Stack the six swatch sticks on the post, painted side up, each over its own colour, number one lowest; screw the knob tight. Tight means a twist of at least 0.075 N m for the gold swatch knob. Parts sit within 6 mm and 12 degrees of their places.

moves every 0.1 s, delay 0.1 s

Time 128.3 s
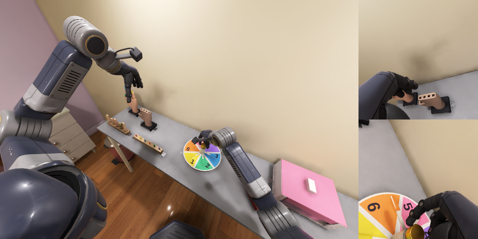C543 R530641348500600499486501599002t500535624i531561625m507544569r490541561l479541555e573621262 L448564360500600500487500401096t515512623i521394624m504394625r487393622l472396602e390558301

hold
Rt511507499i494492497m500500501
Rt511507498i493492496
Rt513507498i493492496l501500501
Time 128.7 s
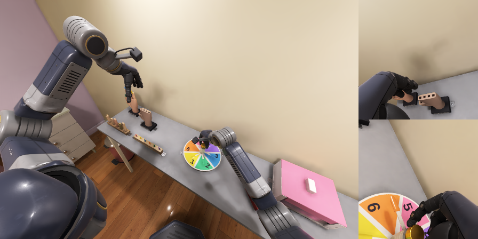C543 R530641348500600499486501599003t501535624i527562626m507544569r490541562l478541555e573621262 L448564360500600500487500401096t515512623i521394624m504394625r487393622l472396602e391558301

Rt515507498i493492497
Rt516508498i493492497
Rt518508498i493491497
Ri494491497
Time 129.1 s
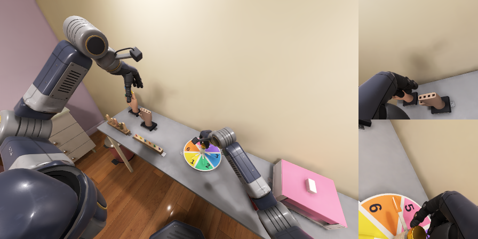C543 R529641347500600499485500599006t499533622i521563625m507545570r490541562l479541556e573621262 L448564360500600500487500401096t515512623i521394624m504394625r487393622l472396602e391558300

Rt516508498i496491497
Rt516503501i496497499
Rt517495502i496505500
Rt517492503i496509501r500500501
hold
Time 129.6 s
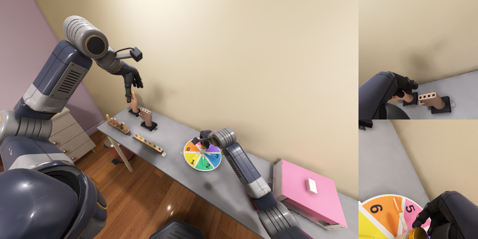C543 R529641347499600499484501599012t504528623i517566625m507545570r490541562l479541556e574621261 L448564360500600500487500401096t515512623i521394624m504394625r487393622l472396602e391558300

hold
hold
hold
hold
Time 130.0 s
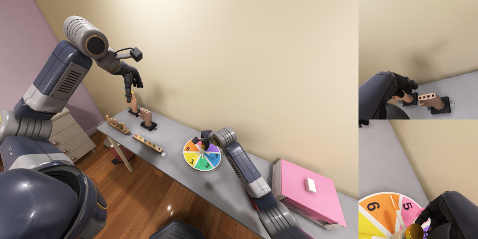C543 R530641348500600499486501599019t515524624i515572626m507545570r490541563l479541556e573621262 L448564360500600500487500401096t515512623i521394624m504394625r487393622l472396602e390558301

Rt500499500i500499499m499500502r500500502l500499501
Rr500499503l500499502
Rm500500502r500499503
R501493499t500491500i500509500m500500502
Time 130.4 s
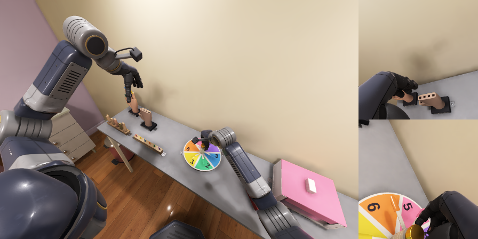C543 R530641348500600499486501599019t515523624i515571625m506544571r490541565l479540558e573621262 L448564360500600500487500401096t515512623i521394624m504394625r487393622l472396602e390558301

R501485499t500482500i500517500l500499501
R502476495500500501500t500476500i500523500m500500502e506492508
R503471490500500503500t500478500i500519501m500499502e508492507
R507472479499500507500i500513500m500499501l500500501
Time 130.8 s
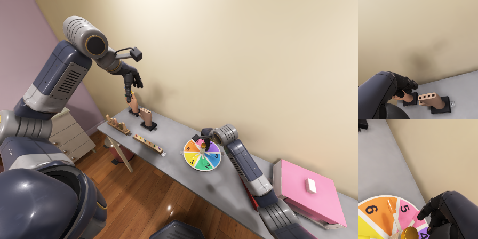C543 R530633346499600500486500599051t515502625i515592626m506544574r490540566l479539559e575618264 L448564360500600500487500401096t515512623i521394624m504394625r487393622l472396602e391559301

R512476467498500512500
R515481458498500515500
R517485454498500516500
R516487453498500516500
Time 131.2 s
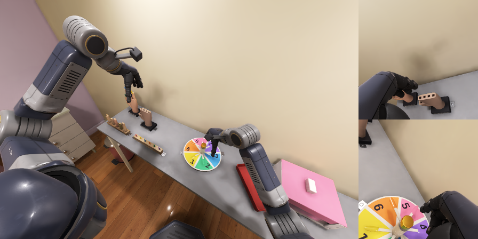C543 R535623332481598498487500599064t515493624i515600625m506543574r490540566l478539560e577624253 L448564360500600500487500401096t515512623i521394624m504394625r487393622l472396602e390558301

R515488455498500516500
R513491464498499513500
R509494474498499509500
R505497485499500505500
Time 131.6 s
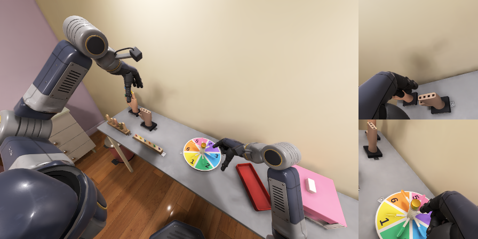C543 R540619316461592495486499599064t515493624i515600625m506543574r490540566l478539560e573630241 L448564360500600500487500401096t515512623i521394624m504394625r487393622l472396602e390558301

R502499494499500502500
hold
hold
hold
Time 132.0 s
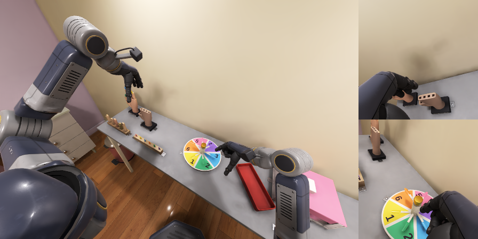C543 R541618313459591494486500599064t515493625i515600625m506543574r490540566l478539560e572630240 L448564360500600500487500401096t515512623i521394624m504394625r487393622l472396602e390558301

hold
hold
hold
hold
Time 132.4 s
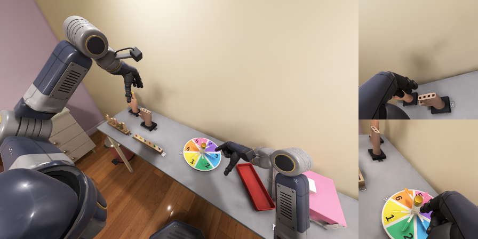C543 R540618313459591494486500599064t515493625i515600625m506543574r490540566l478539560e572630240 L448564360500600500487500401096t515512623i521394624m504394625r487393622l472396602e390558301

hold
hold
hold
hold
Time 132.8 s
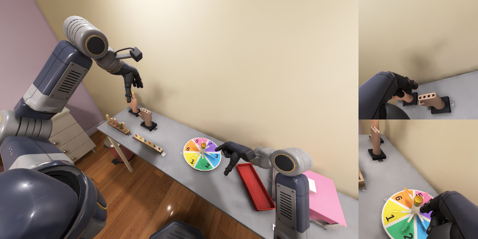C543 R540618313459591494486500599064t515493625i515600625m506543574r490540566l478539560e573630240 L448564360500600500487500401096t515512623i521394624m504394625r487393622l472396602e390558301

done
